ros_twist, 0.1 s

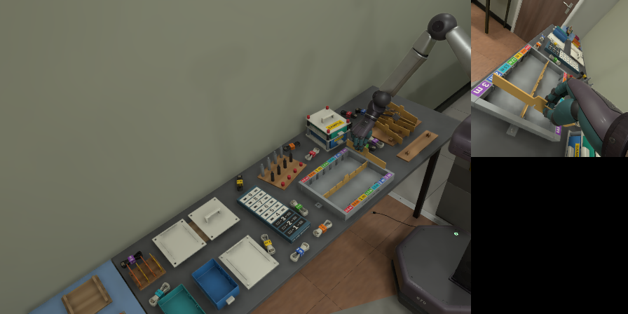R 465 229 116, -2 7 -100, 4 100 7, 0, tips 15 39 124, 23 53 125, 7 52 125, -10 42 56, -22 42 51. Base. Camera -277 1386 1298, 63 -41 -66, -63 -77 -12

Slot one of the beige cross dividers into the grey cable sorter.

twist: {linear: {x: 0.000, y: 0.019, z: -0.052}, angular: {x: 0.00, y: 0.00, z: 0.00}}
gripper: {position: 0.000}
thumb: {thumb_x: 0.000, thumb_y: 0.000, thumb_z: 0.000}
index: {index_x: 0.000, index_y: 0.000, index_z: 0.000}
middle: {middle_x: 0.000, middle_y: 0.000, middle_z: 0.000}
ring: {ring_x: 0.000, ring_y: 0.000, ring_z: 0.000}
little: {little_x: 0.000, little_y: 0.000, little_z: 0.000}
cmd_vel: {linear: {x: 0.000, y: 0.000}, angular: {z: 0.00}}
